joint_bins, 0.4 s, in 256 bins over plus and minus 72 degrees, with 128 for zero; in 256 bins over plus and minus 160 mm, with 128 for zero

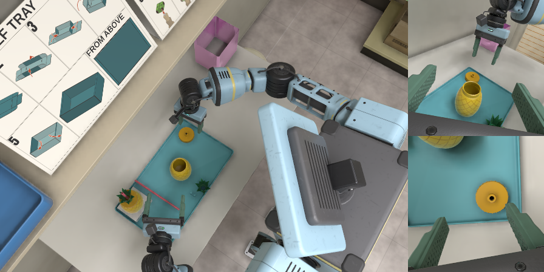R joints 87 14 -71 66 -102 89 -48, 558 -52 131, -8 20 -98, 99 11 -6, 72. L joints 23 36 12 124 -87 69 -36, 443 239 283, 49 -83 -26, -86 -51 0, 96. Torso joints 478. Base. Camera 210 336 1495, 19 -26 -94, -83 -56 -2

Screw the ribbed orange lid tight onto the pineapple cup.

128 114 114 108 113 121 120 167 126 121 117 115 128 126 106 223 128 128 128 128
